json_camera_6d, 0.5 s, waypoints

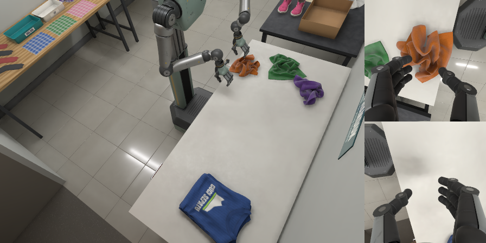R 302 -286 1694, 33 61 72, 76 28 -58, 56, tips 0 -38 145, 23 35 147, 0 36 147, -23 36 146. L 450 -520 1821, 32 60 73, -78 -28 57, 56, tips 0 38 145, 23 -36 147, 0 -36 147, -23 -36 146. Base. Camera 2266, -14 -52 -84
{"right": {"position": [0.302, -0.286, 1.694], "rotation": [0.555, -0.744, 0.371, 0.764, 0.280, -0.582], "gripper": 0.056, "thumb": [0.000, -0.038, 0.145], "index": [0.023, 0.035, 0.147], "middle": [0.000, 0.036, 0.147], "ring": [-0.023, 0.036, 0.146]}, "left": {"position": [0.450, -0.520, 1.821], "rotation": [-0.543, 0.750, -0.377, -0.776, -0.277, 0.567], "gripper": 0.056, "thumb": [0.000, 0.038, 0.145], "index": [0.023, -0.036, 0.147], "middle": [0.000, -0.036, 0.147], "ring": [-0.023, -0.036, 0.146]}, "base": [0.000, 0.000, 0.000]}

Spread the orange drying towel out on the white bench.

{"right": {"position": [0.300, -0.285, 1.693], "rotation": [0.555, -0.746, 0.369, 0.764, 0.280, -0.582], "gripper": 0.056, "thumb": [0.000, -0.038, 0.145], "index": [0.023, 0.036, 0.147], "middle": [0.000, 0.036, 0.146], "ring": [-0.023, 0.036, 0.146]}, "left": {"position": [0.449, -0.519, 1.820], "rotation": [-0.546, 0.748, -0.377, -0.774, -0.278, 0.569], "gripper": 0.056, "thumb": [0.000, 0.038, 0.145], "index": [0.023, -0.036, 0.147], "middle": [0.000, -0.036, 0.147], "ring": [-0.023, -0.036, 0.146]}, "base": [-0.014, 0.070, 0.011]}
